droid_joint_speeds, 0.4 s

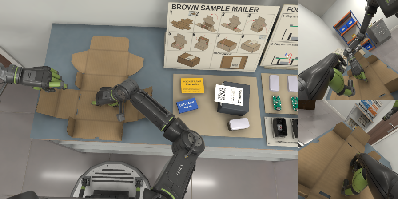R joints 50 29 -64 87 79 -63 -43, 458 -37 -1, 1 0 -100, 5 100 0, 29, tips 16 16 107, 16 78 107, 6 43 74, -10 40 66, -21 39 60. L joints 54 47 -50 91 126 -66 -66, 461 106 185, -2 -52 -86, 3 86 -52, 30, tips 16 -16 107, 16 -78 107, 6 -43 74, -10 -40 66, -22 -39 60. Torso joints 418. Base. Camera 163 -228 1014, 31 1 -95, 2 -100 0

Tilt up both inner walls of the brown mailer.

[0.00, 0.00, 0.00, 0.01, 0.00, -0.01, 0.01, 0.68, 0.000, 0.000, 0.000, 0.000, 0.000, 0.000, 0.000, 0.000, 0.000, 0.000, 0.000, 0.000, 0.000, 0.000, 0.000, -0.02, 0.13, -0.06, -0.13, 0.06, -0.13, -0.21, 0.69, 0.000, 0.000, 0.000, 0.000, 0.000, 0.000, 0.000, 0.000, 0.000, 0.000, 0.000, 0.000, 0.000, 0.000, 0.000, -0.003, 0.000, 0.000, 0.000]
